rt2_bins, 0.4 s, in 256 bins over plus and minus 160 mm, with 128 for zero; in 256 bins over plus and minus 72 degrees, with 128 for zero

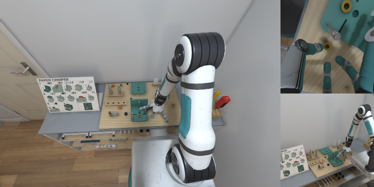R 434 56 85, 4 10 -99, 90 -44 0, 38, tips 0 -27 146, 113 -37 129, 16 22 146, -15 21 147, -113 -37 129. Base. Camera 16 183 905, 59 -3 -81, -5 -100 0

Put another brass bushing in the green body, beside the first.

0 128 128 125 128 128 128 193 128 128 128 128 128 128 128 128 128 128 128 128 128 128 128 128 128 128
